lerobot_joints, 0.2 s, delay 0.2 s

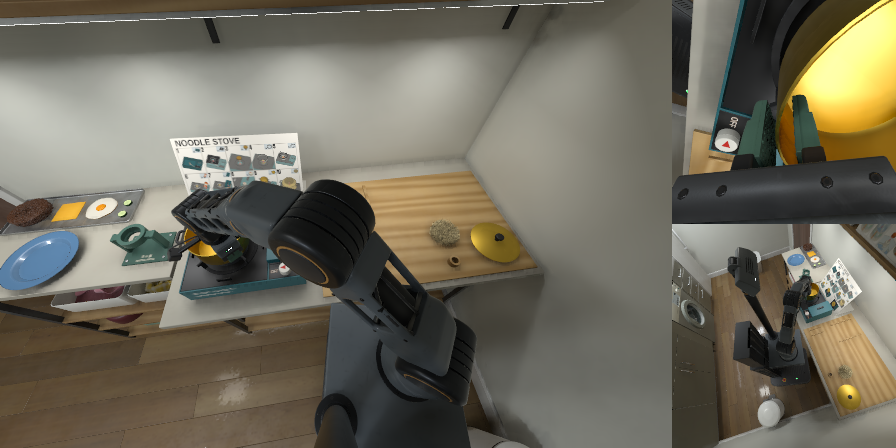R joints -66 36 85 0 57 -71, 279 478 159, 2 2 -100, 68 73 3, 18. Torso joints 478. Base. Camera 11 172 715, 57 4 -82, 7 -100 0
{"j1.pos": -65.5, "j2.pos": 36.4, "j3.pos": 85.2, "j4.pos": -0.4, "j5.pos": 56.7, "j6.pos": -71.4, "grip.pos": 20, "t1.pos": 478.2, "forward.pos": 0.0, "left.pos": 0.0, "turn_left.pos": 0.0}

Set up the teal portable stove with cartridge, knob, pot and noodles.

{"j1.pos": -65.5, "j2.pos": 34.5, "j3.pos": 84.3, "j4.pos": -0.4, "j5.pos": 59.5, "j6.pos": -71.5, "grip.pos": 20, "t1.pos": 478.2, "forward.pos": 0.0, "left.pos": 0.0, "turn_left.pos": 0.0}
